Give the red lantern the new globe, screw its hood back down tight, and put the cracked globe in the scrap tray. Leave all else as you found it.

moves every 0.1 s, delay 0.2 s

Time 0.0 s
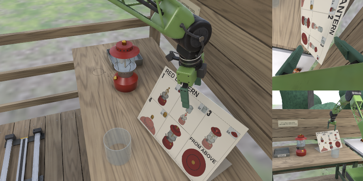C542 R549630383522597505550484585104e442511342

hold
R500500500501505500500
R500500500503513501493
R501500501505523502500
R502500501506531503495
R501500501507535504500
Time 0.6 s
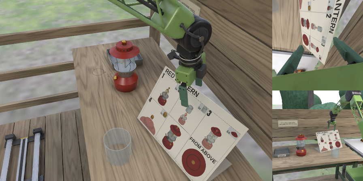C542 R549630383521598505567482572097e442511342

R500499500507536503495
R501499500506536503500
R501499501506535503495
R502500501506535503500
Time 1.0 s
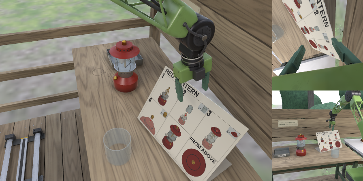C542 R549630383519598504595481525087e443512343

R501499501506536503496
R501500501506536503500
R501500501506536503495
R501499501505536502500
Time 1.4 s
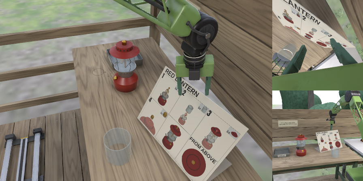C542 R550630384516599503594486469078e444514343

R501499501505536502495
R501500501505536503500
R501500500505536503496
R501500501505536503500
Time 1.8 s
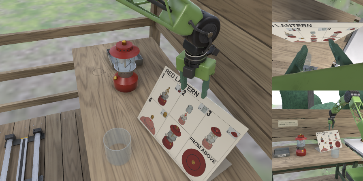C542 R550629384514599503563493423068e446515344

R501499501504537503495
R502500501504537502500
R501500501504536502495
R500498500504536502500
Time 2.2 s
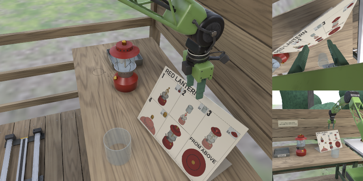C542 R551630385511599502512501401059e447516344

R501499501503536502495
R501500501503536503500
R501500501503536503496
R501500500503536502500
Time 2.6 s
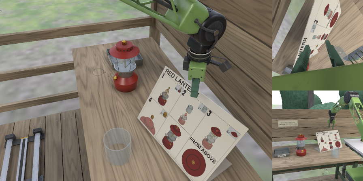C542 R551629385509600502457505410048e448517345

R501499501502537502495
R501499501502537502500
R502500501502536502500
R501499500502536502500
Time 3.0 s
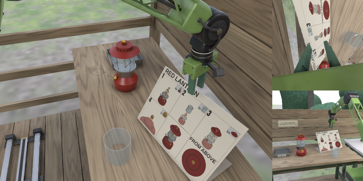C542 R551629385506600501415506448039e449519345

R501500501502536502500
R501500501501536502500
R501499501501537502500
R501500501501537502500
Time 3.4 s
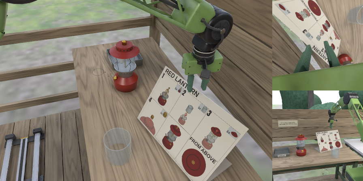C542 R552628385504600501400504501039e451520345

R501499501501536501500
R501499501500536501500
R501499501500537502500
R501499501500532502500
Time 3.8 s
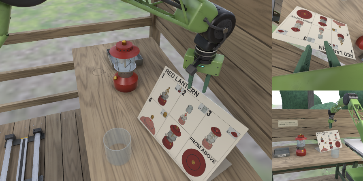C542 R552628386502600500416501555039e452521346

R501500500500525501500
R500500500500516501500
hold
R500501500500501500500
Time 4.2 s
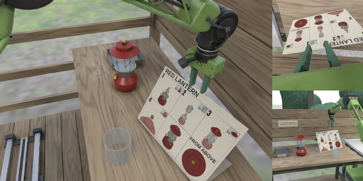C542 R553628386500600500444500583039e453522346

hold
hold
B500500504
B500501515
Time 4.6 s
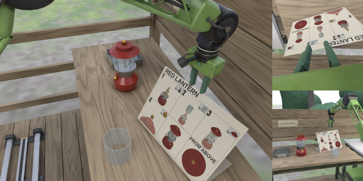C542 R553628386500600500445500583039e453522346

B500502530
B500503545
B500504556
B500504564
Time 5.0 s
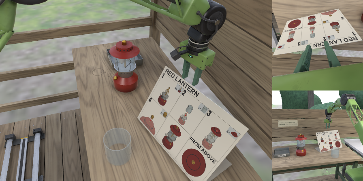C542 R544628406499600500438499578039e448522358

B501504568
B501504569
B501505567
B501504562
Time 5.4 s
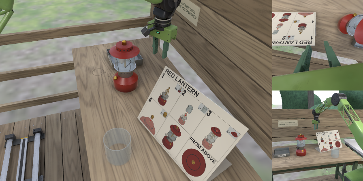C542 R516628451500600500423500564039e432522384

B501503553
B501502541
R501500500 B500502527
B500501512
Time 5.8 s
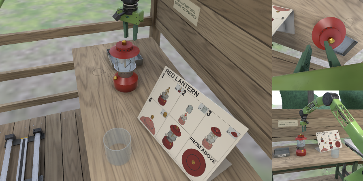C542 R488628482500600500413500550039e416522403

hold
hold
hold
hold
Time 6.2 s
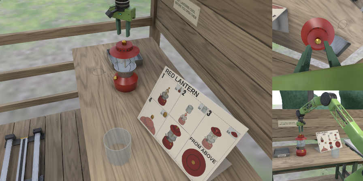C542 R484628486500600500412500548039e414522405

hold
hold
R500508501
R501517502
R501522502
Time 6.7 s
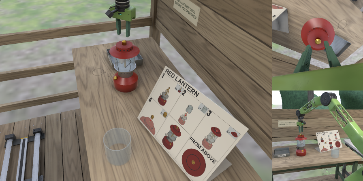C542 R484629486500600500412500548039e414523405

R501522501
R500519501
R500516501
R500509500
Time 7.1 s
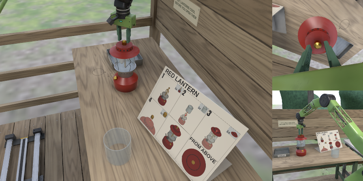C542 R484638487500600500412500548039e416526407

hold
hold
R500500500500500500461
hold
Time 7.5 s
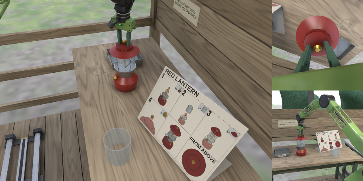C542 R484641487500600500412500548039e417527408

hold
hold
hold
hold
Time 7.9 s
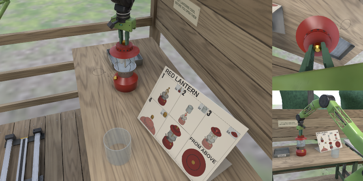C542 R484641487500600500412500548022e417527408

hold
hold
R500499500500483500500
R500499500500465500500
R500499500500460500500
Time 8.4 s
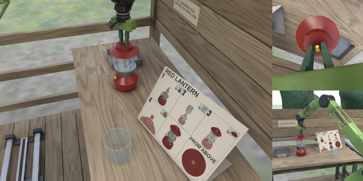C542 R484641487500600500408500538022e416527408

R500499500500460500500
R500499500500460500500
R500499500500460500500
R500499500500460500500
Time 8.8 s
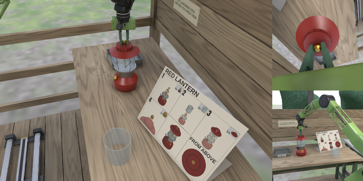C542 R484641487500600500403500477022e416527408

R500499500500460500500
R500499500500460500500
R500499500500460500500
R500499500500460500500
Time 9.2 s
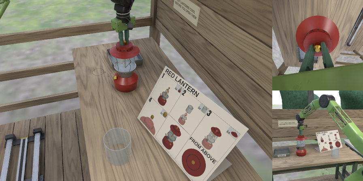C542 R484641487500600500434500425022e416527408

R500499500500460500500
R500499500500460501500
R500499500500460501500
R500499500500460500500
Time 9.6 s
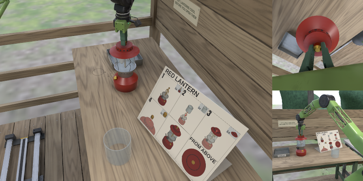C542 R484641487500600500490500401022e416527408

R500499500500460500500
R500499500500460500500
R500499500501460500500
R500499500501460500500
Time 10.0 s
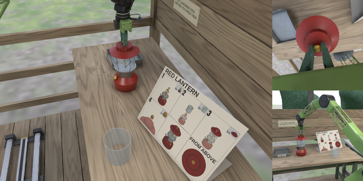C542 R484641487500600500550500413022e416527408

R500499500500460500500
R500499500500460500500
R500499500500460500500
R500499500500460500500
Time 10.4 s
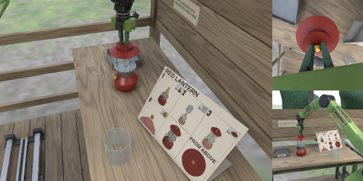C542 R484641487500600500591500458022e416527408

R500499500500460500500
R500499500500461500500
R500499500500461500500
R500499500500460500500
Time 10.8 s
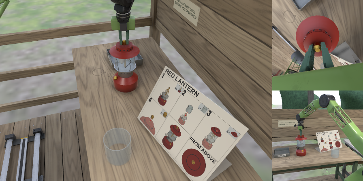C542 R484641487500600500598500518022e416527408

R500499500500460500500
R500499500500460500500
R499499500500460500500
R499499500500460500500
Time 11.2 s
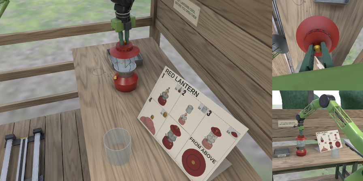C542 R484641487500600500569500572022e416527408

R500499500500460500500
R500499500500460500500
R500499500500460500500
R499499500500460500500
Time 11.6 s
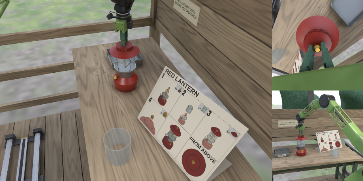C542 R484641487500600500515500599022e416527408

R499499500500460500500
R500499500500460500500
R500499500500465500500
R500499500500480500500
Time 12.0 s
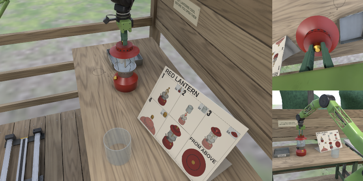C542 R484641487500600500454500589022e416527408

hold
hold
hold
hold
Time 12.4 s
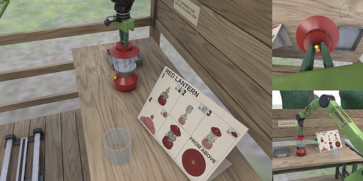C542 R484641487500600500439500580022e416527408

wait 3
R500499500500500500510
R500499500500500500508
hold
hold
R500500500500505500500
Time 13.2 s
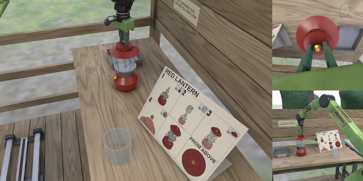C542 R484641487500600500439500580030e416527408

R500500500500521500500
R500500500500534500500
R500500500500539500500
R500500500500540500500
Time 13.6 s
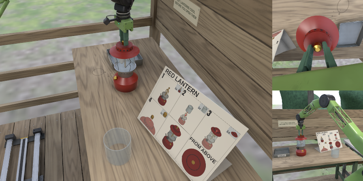C542 R484641487500600500465500594030e416527408

R500500500500540500500
R500500500500540500500
R500500500500540500500
R500500500500540500500
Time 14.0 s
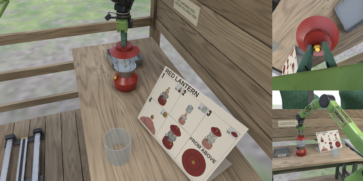C542 R484641487500600500526500597030e416527408

R500500500500540500500
R500500500500540501500
R500500500500540501500
R500500500499540500500
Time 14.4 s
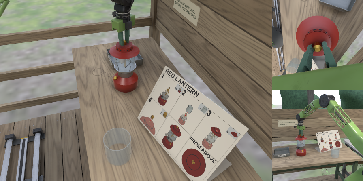C542 R484641487500600500572500569030e416527408

R499500500499540500500
R500500500500540500500
R500500499500540500500
R500500500500540500500
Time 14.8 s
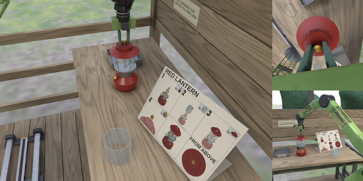C542 R484641487500600500600500506030e416527408

R500500500500540500500
R500500500500539500500
R500499500500539500500
R500500500500540500500
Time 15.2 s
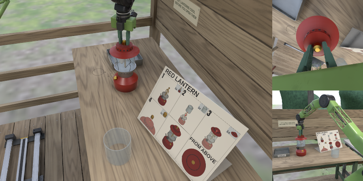C542 R484641487500600500589500454030e416527408

R500500500500540500500
R500500500500540500500
R500500500500540500500
R500500500500540500500
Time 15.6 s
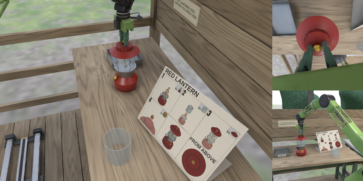C542 R484640487500600500539500408030e416527408

R500500500500540500500
R500500500500540500500
R500500500500540500500
R500500500500540500500
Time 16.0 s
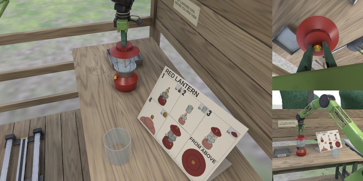C542 R484641487500600500478500402030e416527408

R500500500500540500500
R500500500500540500500
R500500500500540500500
R500500500500540500500
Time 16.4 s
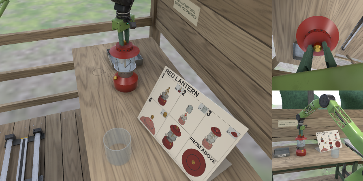C542 R484640487500600500431500428030e416527408

R500500500500540500500
R500500500500539500500
R500500500500539500500
R500500500500540500500
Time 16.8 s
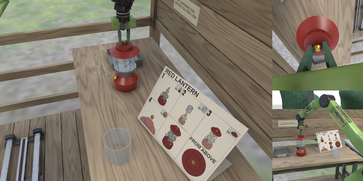C542 R484640487500600500402500482030e416527408

R500500500500540500500
R500500500500532500500
R500500500500516500500
hold
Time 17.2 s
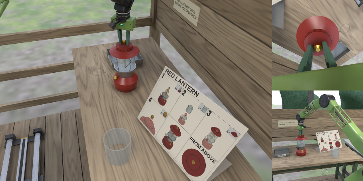C542 R484640487500600500410500545030e416527408

hold
R500500500500500500470
hold
hold
hold
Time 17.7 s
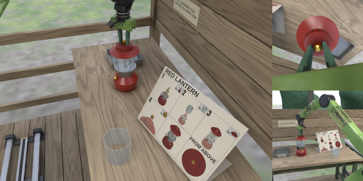C542 R484640487500600500412500548027e416527408

R500500500
hold
R500500500500492500500
R500500500500476500500
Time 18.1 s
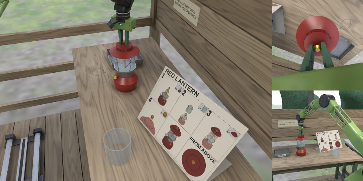C542 R484641487500600500412500548022e416527408

R500500500500464500500
R500500500500460500500
R500500500500460500500
R500500500500460500500
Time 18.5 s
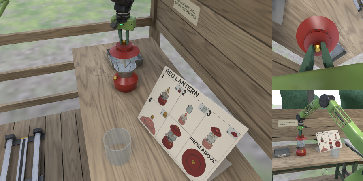C542 R484641487500600500400500510022e416527408

R500500500500460500500
R500500500500460500500
R500500500500460500500
R500500500500460500500
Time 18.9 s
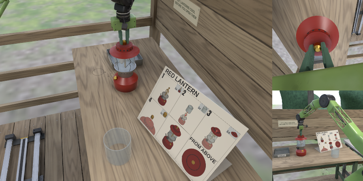C542 R484640487500600500413500450022e416527408

R500500500500460500500
R500500500500460500500
R500500500500460500500
R500500500500460500500
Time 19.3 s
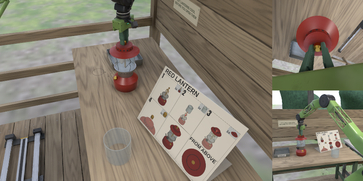C542 R484640487500600500459500409022e416527408

R500500500500460500500
R500500500500460500500
R500500500500460500500
R500500500500460500500
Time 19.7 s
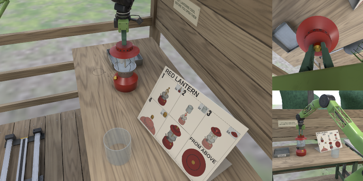C542 R484640487500600500519500402022e416527408

R500500500500460500500
R500500500500460500500
R500500500500460500500
R500500500500460500500
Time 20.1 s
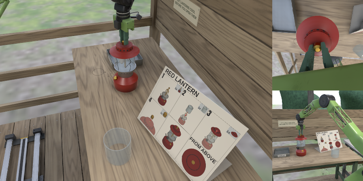C542 R484640487500600500573500431022e416527408

R500500500500460500500
R500500500500460500500
R500500500500460500500
R500500500500460500500
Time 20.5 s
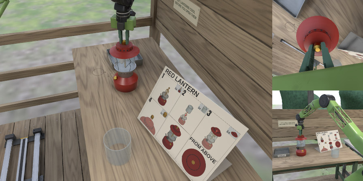C542 R484640487500600500599500487022e416527408

R500500500500461500500
R500500500500461500500
R500500500500460500500
R500500500500460500500
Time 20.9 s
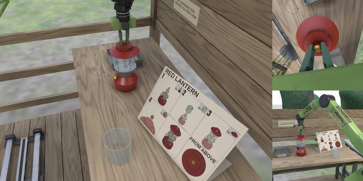C542 R484640487500600500589500546022e416527408

R500500500500460501500
R500500500500460501500
R500500500500460500500
R500500500500460500500
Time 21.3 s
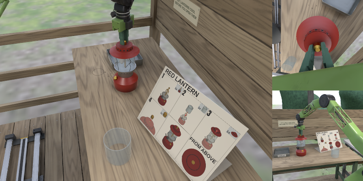C542 R484640487500600500545500589022e416527408

R500500500500460500500
R500500500500460500500
R500500500500460500500
R500500500500460500500
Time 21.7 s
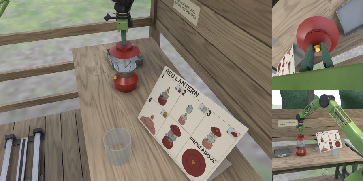C542 R484640487500600500485500599022e416527408

R500500500500471500500
R500500500500487500500
hold
hold
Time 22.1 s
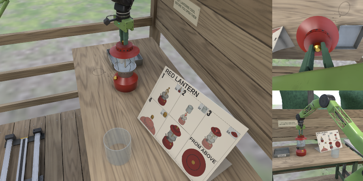C542 R484640487500600500440500580022e416527408

hold
hold
R500501500
hold
hold
R500501500500500500510
R500501500500500500508
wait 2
